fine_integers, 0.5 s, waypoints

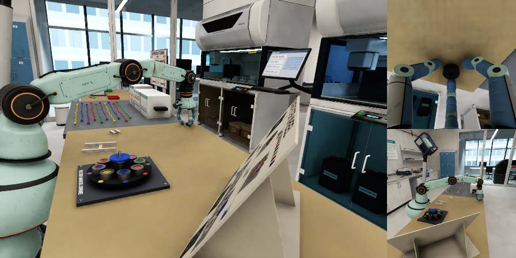R 695 76 16, 9 1 -100, 39 92 5, 41, tips 0 -28 146, 25 14 146, -24 14 146. Base. Camera -86 -878 328, 63 73 -27, 76 -65 4
69462,7611,1587,6107,29918,477,4098,0,-2848,14616,2510,1429,14607,-2438,1398,14630,0,0,0

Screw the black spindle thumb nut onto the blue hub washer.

66925,7398,1587,6270,30733,58,2846,0,-2501,14715,2227,1261,14611,-2048,1231,14615,1,0,-3
